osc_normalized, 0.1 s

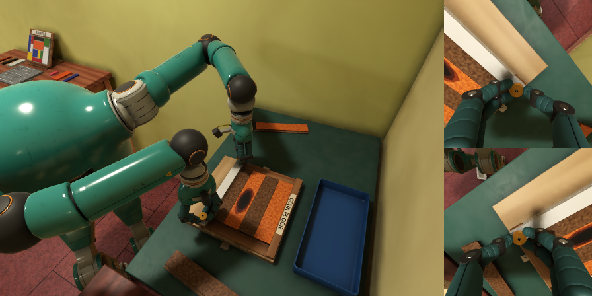R 360 278 35, 0 1 -100, -7 100 0, 13, tips 0 -16 144, 12 15 146, -12 14 146. L 232 476 35, -1 0 -100, -97 26 1, 13, tips 0 15 145, 12 -16 146, -12 -14 146. Base. Camera 700 172 585, -66 34 -68, 49 87 -5

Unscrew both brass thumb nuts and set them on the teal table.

[0.002, 0.000, 0.000, 0.001, 0.002, 0.344, 1.00, 0.000, 0.000, 0.000, 0.000, 0.000, 0.000, 0.000, 0.007, 0.001, 0.001, -0.003, 0.000, 0.000, 0.001, 0.345, 1.00, 0.000, 0.000, 0.000, 0.000, -0.006, 0.006, 0.000, -0.009, 0.000, 0.000, 0.000, 0.000]
